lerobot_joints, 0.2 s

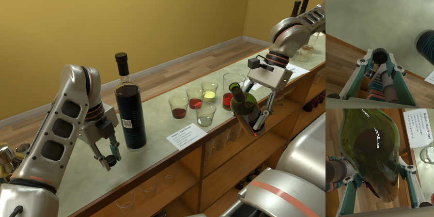R joints 119 35 -86 131 -85 77 -14, 317 -23 129, 2 43 -90, 100 0 3, 72. L joints 102 65 -82 106 -125 133 11, 477 393 83, -1 -7 -100, 29 -96 6, 31. Torso joints 349. Camera 28 495 568, 67 -45 -59, -59 -81 -5
{"right_j1.pos": 119.1, "right_j2.pos": 34.8, "right_j3.pos": -85.8, "right_j4.pos": 131.1, "right_j5.pos": -84.7, "right_j6.pos": 76.6, "right_j7.pos": -13.8, "right_grip.pos": 50, "left_j1.pos": 102.3, "left_j2.pos": 65.1, "left_j3.pos": -81.5, "left_j4.pos": 106.0, "left_j5.pos": -124.9, "left_j6.pos": 133.4, "left_j7.pos": 11.3, "left_grip.pos": 22, "t1.pos": 349.3}

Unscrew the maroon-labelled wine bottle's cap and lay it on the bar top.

{"right_j1.pos": 119.5, "right_j2.pos": 34.8, "right_j3.pos": -85.6, "right_j4.pos": 130.9, "right_j5.pos": -84.3, "right_j6.pos": 77.0, "right_j7.pos": -14.1, "right_grip.pos": 43, "left_j1.pos": 98.5, "left_j2.pos": 65.1, "left_j3.pos": -84.4, "left_j4.pos": 105.4, "left_j5.pos": -127.3, "left_j6.pos": 127.2, "left_j7.pos": 4.5, "left_grip.pos": 0, "t1.pos": 349.5}
